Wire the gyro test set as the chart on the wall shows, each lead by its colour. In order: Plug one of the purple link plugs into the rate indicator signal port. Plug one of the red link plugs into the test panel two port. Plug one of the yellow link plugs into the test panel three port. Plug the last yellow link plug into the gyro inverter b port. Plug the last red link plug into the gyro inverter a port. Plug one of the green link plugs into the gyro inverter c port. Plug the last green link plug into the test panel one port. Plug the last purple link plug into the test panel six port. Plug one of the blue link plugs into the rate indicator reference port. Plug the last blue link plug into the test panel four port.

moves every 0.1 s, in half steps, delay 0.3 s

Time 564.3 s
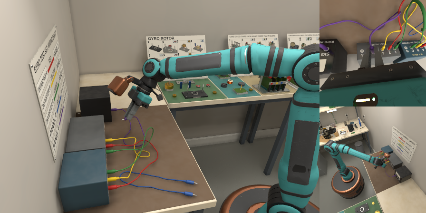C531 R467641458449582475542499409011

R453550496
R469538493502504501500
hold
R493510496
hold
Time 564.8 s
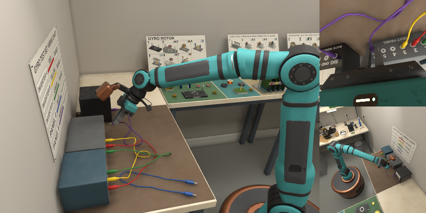C531 R455651461444582486523500403011

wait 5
R502496497
hold
hold
R497496498
R489496498501502503500
R488496497
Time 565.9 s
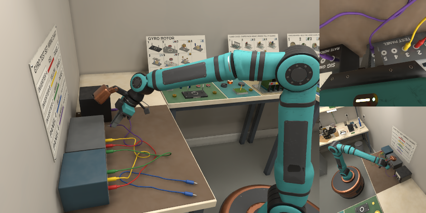C531 R454652460444582487523500403011

R488498497
R489498495500500500500
R487498494
R483498494
R481498493
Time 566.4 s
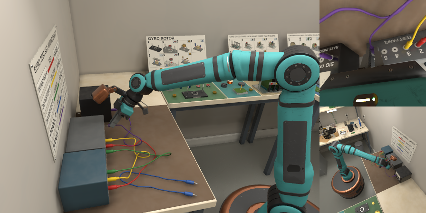C531 R452652460443581487522500402011

R476496492
R476496492
R481496493
hold
hold
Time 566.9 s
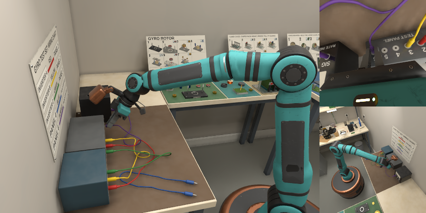C531 R449652460445582487522500402011

hold
R499496497
R504496498
hold
R504496498
R504496498
hold
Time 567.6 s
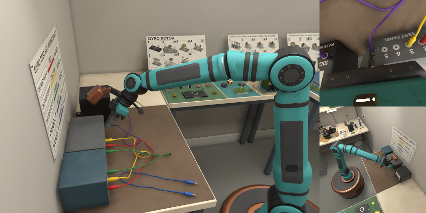C531 R448652459444582488522500402011

hold
R504496498499500502512
hold
hold
hold
R507490500
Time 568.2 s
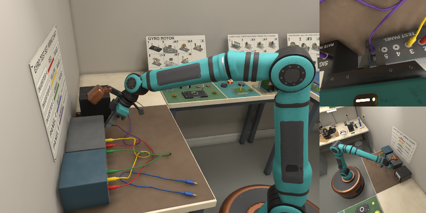C531 R448652459443581487522500402023

R518476502
R540456497501492498500
R566440485501478498500
R585442462502458497500
R597458436502436497500
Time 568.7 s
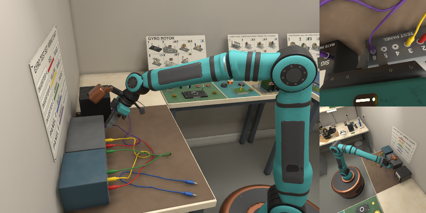C531 R451649459444582486523500403023

R600480416502422497500
R600498405500412496500
R600506400500408496500
R601506398500406496500
R604508398502406497500
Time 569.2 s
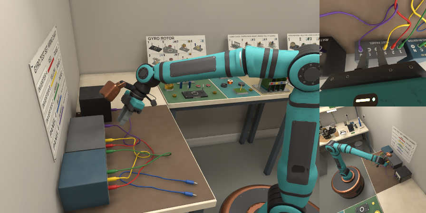C531 R467643449453583469557501418023

R607508397502406497500
R609508398501406498500
R610508399499406497500
R610508404499408497503
R607508409498406496500
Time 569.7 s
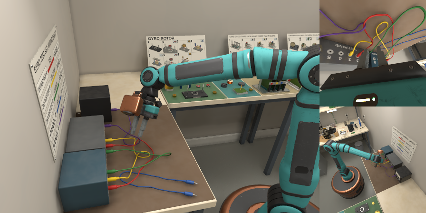C531 R486645430480584450593501464023

R602508416499406497500
R597506421499406497500
R592504428499406497500
R589502433499406497500
R583502439499406497500
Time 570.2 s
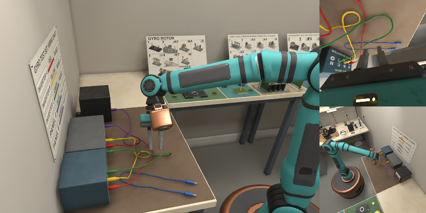C531 R505647413512585448597501523026

R581502442499408497500
R576504446501408498500
R575508448501408498500
R567516453501414498500
R559526459501424498500
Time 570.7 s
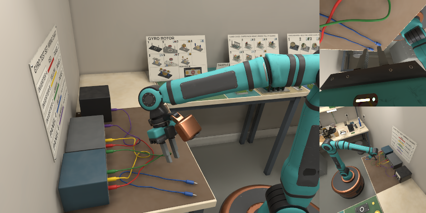C531 R521648402539585464567500574026

R545532469501442498500
R532534480498460499500
R519528488
hold
R505508496500496500500
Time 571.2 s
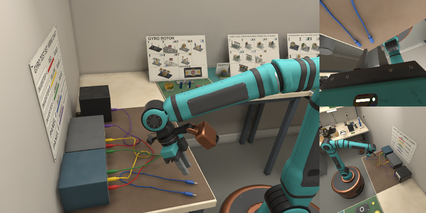C531 R532653394552584487524500597026

hold
hold
R502498501
R502498501
hold
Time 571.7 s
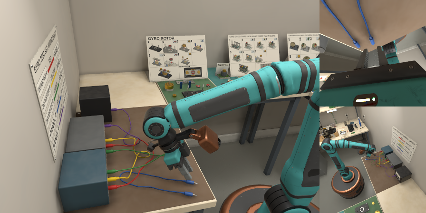C531 R532655394552584488521500598026

hold
R502500501
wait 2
R506520501501498506500
R511540502503498511500
R512550500
R509546501
R504534500
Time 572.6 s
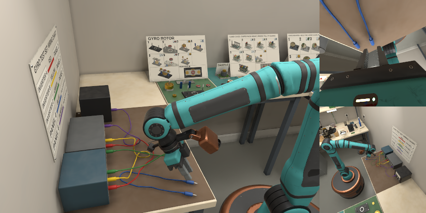C531 R533659394550586489521500598026

R502522501
hold
hold
hold
R503498499502500501474
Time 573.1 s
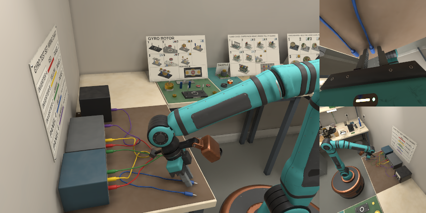C531 R534664394549587490521500598026

hold
hold
hold
hold
R500486500
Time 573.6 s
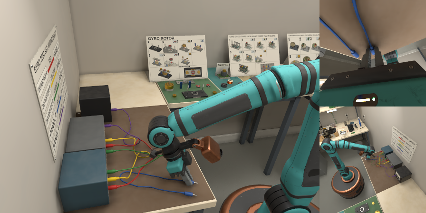C531 R534664394548587490521499598012

R502474501
R502454501
R502442501
R503448499
hold
hold
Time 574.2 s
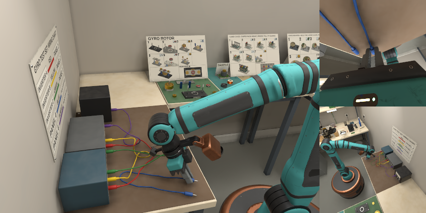C531 R534659394548587490521499598012

hold
hold
hold
R500484507500502500500
R498466515500508500500
R490442543500524500500
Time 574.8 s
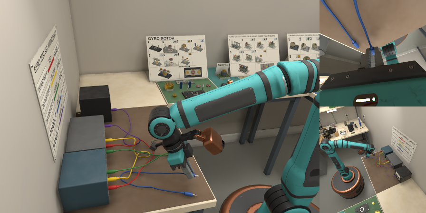C531 R534655394548587490521499598012

R484424570500542500500
R477416601500560500500
R472416620500570500500
R469420632500576500500
R467424635500580500500
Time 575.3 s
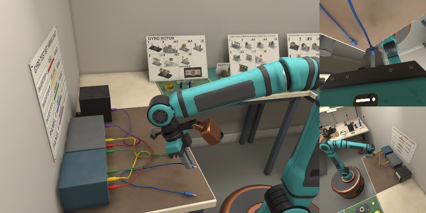C531 R531646402546587482537500593012

R465426639500580500500
R465426639500582500500
R464426640500582500500
R461428641500582500500
R457434641502582501500
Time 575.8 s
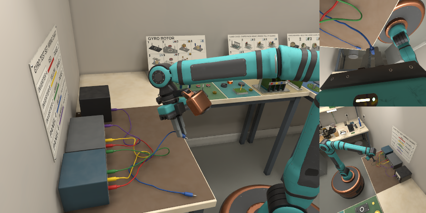C531 R525631427531587461578500563012

R451444639502582501500
R438462636502582501500
R427480631502582501500
R413500625502582501500
R401520620502584501500
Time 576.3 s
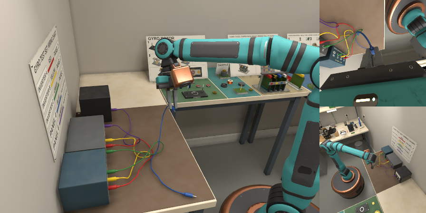C531 R515619456505587450600499508012

R390534615501584503500
R384546614501584503500
R381552612501584503500
R379556611501584503500
R379558611501584503500
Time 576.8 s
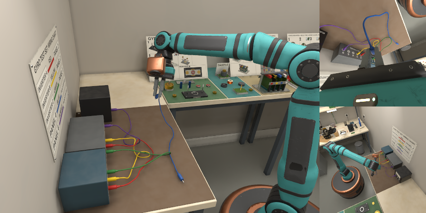C531 R497623477481587454592499461012

R379560611502582504500
R378562608503582502500
R380564604503578502500
R384568590503570502500
R393572572503558502500
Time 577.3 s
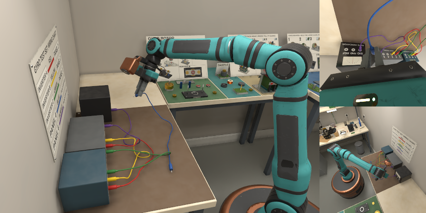C531 R475634499460587470558499419012

R411572544503540502500
R429566515
R451554500
R466540490
hold
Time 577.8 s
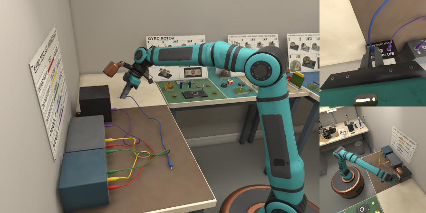C531 R455649512452587487525500403012

hold
hold
hold
hold
hold
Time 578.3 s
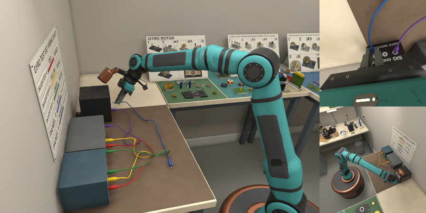C531 R451653511452587488525500403012

R502496497
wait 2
R494496494499502502500
R488496493
R485496493499504502500
R489498495
R489498495
R487498494
R483496494
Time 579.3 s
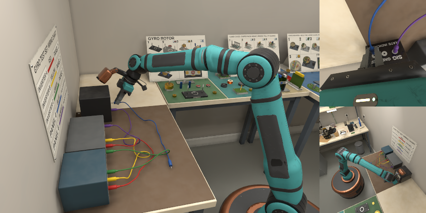C531 R450653510451586488524500403012

R479496492
R478496491
R476496490
R481496493
hold
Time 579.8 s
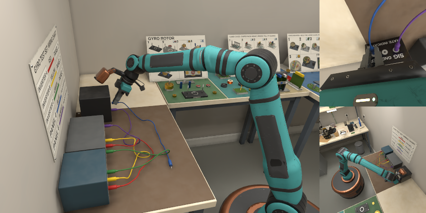C531 R447653510452587488523500403012

hold
hold
R492496495
hold
hold
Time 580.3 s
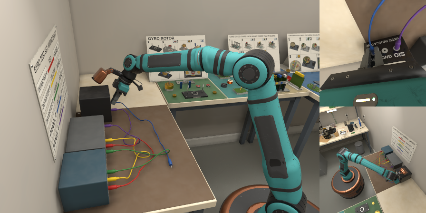C531 R446653510452587488523500403012

hold
hold
hold
hold
R498496496
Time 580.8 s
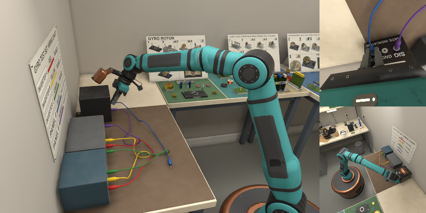C531 R445653510452587489523500403012

R502496497
R505496496
hold
hold
R503496495
hold
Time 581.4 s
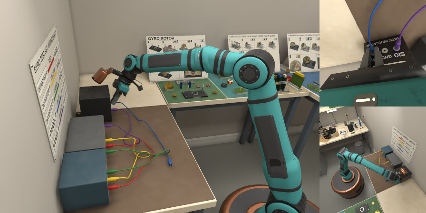C531 R445653510451587489523500403012

hold
R503496495500498500511
hold
hold
hold
R506490501
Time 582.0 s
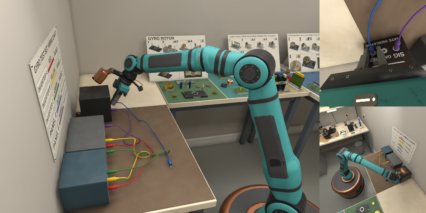C531 R446653509451586489523500403023

R517476503
R538456496498494503500
R563438478496486507500
R583436443494470513500
R592450402491454518500
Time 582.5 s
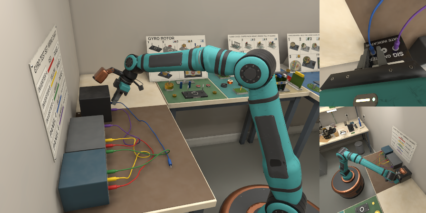C531 R448650510451586488524500403023

R597472367489442521500
R597488349486434522500
R598498340486432519500
R602502337485430517500
R605504337488432511503
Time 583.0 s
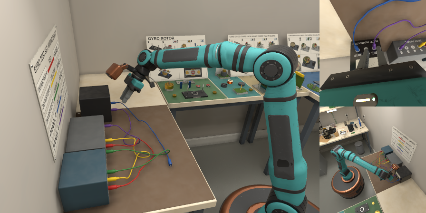C531 R465643490448579467553499415023

R606508338490434508500
R607508340492434505500
R609510342492432505500
R610510343491430504500
R615510343486428503500
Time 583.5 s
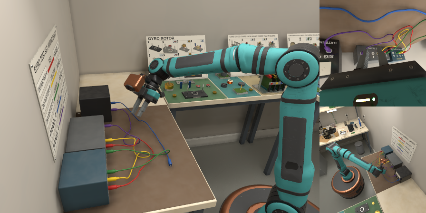C531 R484644460462573443584500445026

R616510346485426502500
R615514350480424502500
R607520364481428500500
R592530383482438498500
R570538414487454499500
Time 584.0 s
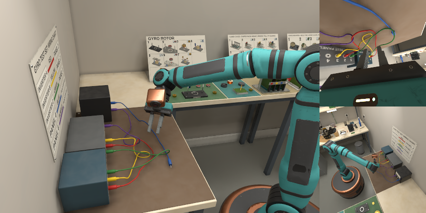C531 R503646434487567427599501483026

R545538443492470497500
R526532469
R511520486498492499500
R506510494498496499500
R504502498
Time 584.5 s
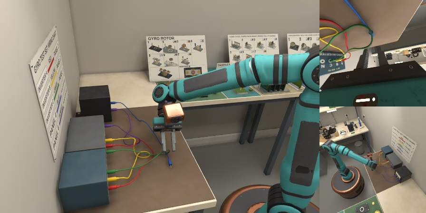C531 R516653418510561422599500513026

hold
hold
R503520492502500501496
R505542489
R504554490
R503548495
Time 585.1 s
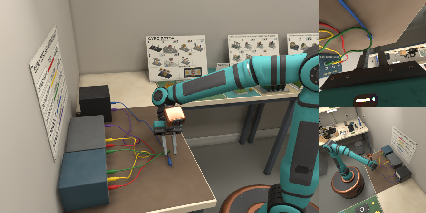C531 R516654418512561421599500515026

R501534498
R503522499
hold
hold
hold
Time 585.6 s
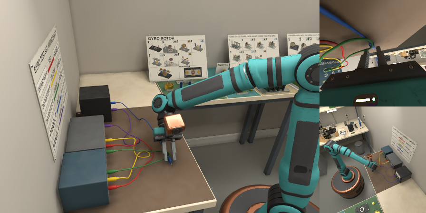C531 R517663417512561422599500515022

R500498500501500498478
hold
hold
R501498498
R504496498
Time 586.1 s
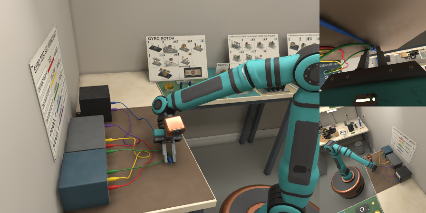C531 R516664417512561422599500515011

R508486498
R516472501
R531454503
R543440506
R540448504
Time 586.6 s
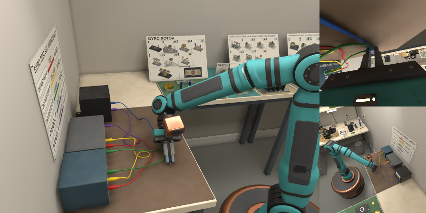C531 R517663417512561422599499515011

hold
hold
hold
hold
hold
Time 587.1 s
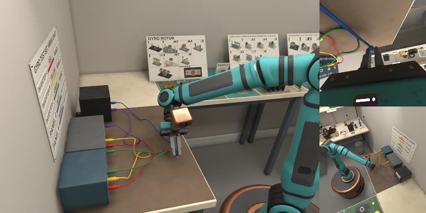C531 R523655418512561422599499515011

R514520508508500503500
R521542516514500504500
R523552517514500504500
R515546510510500504500
R508530505
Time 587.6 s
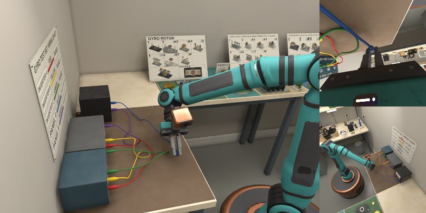C531 R524658419511564424599500515011

R504518500502500501510
hold
hold
hold
R500498500
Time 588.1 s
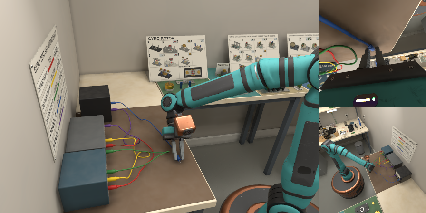C531 R526664420511566426599500515021

R499498509
R497496520
hold
R499498513
R501498506
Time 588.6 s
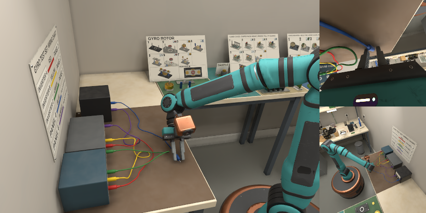C531 R525664421511566426599500515021

hold
hold
hold
R501496503502488501500
R500496507501476498500
R499498509501468498500
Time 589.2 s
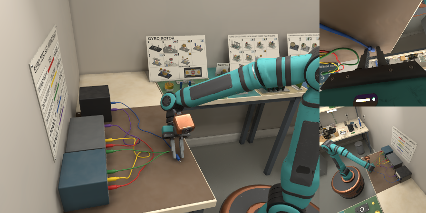C531 R525664423511566426599500515021

R497500508501466498500
R500500504500474500500
R502498501
hold
hold
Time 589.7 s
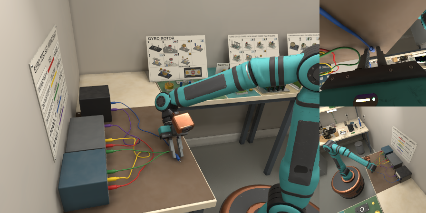C531 R525664425524567430595500532021

hold
R501498498500500500479
hold
hold
hold
R501496498
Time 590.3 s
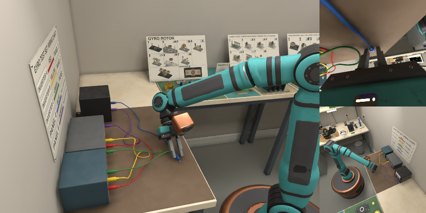C531 R525664425525567430594500534011

R501486498
R501472498
R503454499
R503440499
R503448499
hold
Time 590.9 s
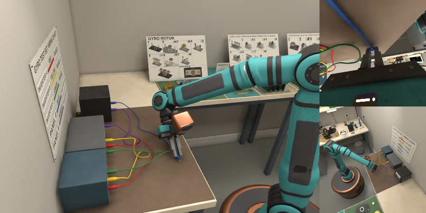C531 R525661425525567430594500534011

hold
hold
hold
hold
R496482500500504500500
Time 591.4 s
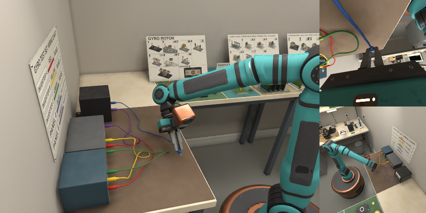C531 R525655425525567430594500534011

R487466501500510500500
R465452504502530501500
R443448509502548501500
R420454514502566501500
R408462518502576501500
R402470524501582503500
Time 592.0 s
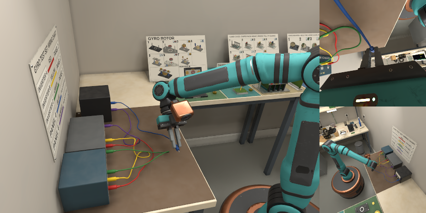C531 R521649425518567428597500523011

R399476526501584503500
R397478530501584503500
R394480533502584501500
R394482537500584500500
R396486541502584501500
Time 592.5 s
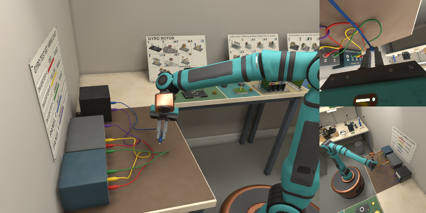C531 R503644429481568429596499474011

R398488542501584503500
R400490543501584503500
R401494544501584503500
R401498544500584504500
R402512540502578504500
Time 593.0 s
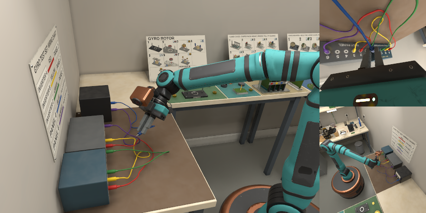C531 R483642437448568448570499428011

R406526533502566504500
R418542517502546504500
R435550506
R454548497
R470536495
